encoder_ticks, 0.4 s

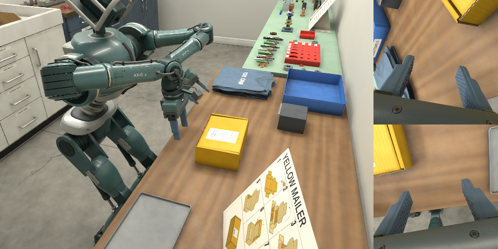R joints 130 49 -121 115 105 -76 55, 436 -212 192, 17 1 -99, 6 -100 0, 70. L joints 98 26 -102 134 57 -114 47, 395 138 138, 62 38 -69, -57 -38 -73, 60. Torso joints 310. Base. Camera 737 -983 746, -29 79 -54, 94 34 0
3524,2609,676,3352,3244,1187,2673,70,3161,2340,884,3572,2701,754,2580,60,310,0,0,2048

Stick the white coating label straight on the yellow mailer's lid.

done
